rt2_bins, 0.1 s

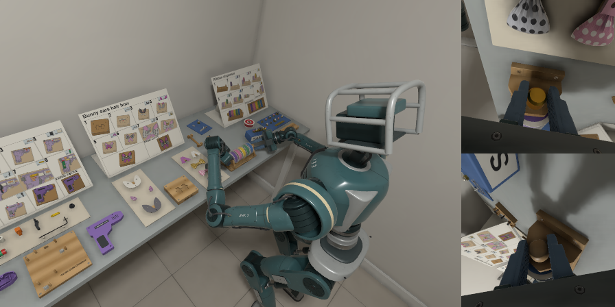R 513 -148 47, 62 60 -50, -63 -1 -78, 25. L 516 50 49, 5 -53 -85, 100 -1 6, 26. Base. Camera -55 721 894, 47 -58 -67, -70 -70 11

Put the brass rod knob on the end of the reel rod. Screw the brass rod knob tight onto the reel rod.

0 128 128 128 128 165 127 214 128 128 128 127 101 129 214 128 128 128
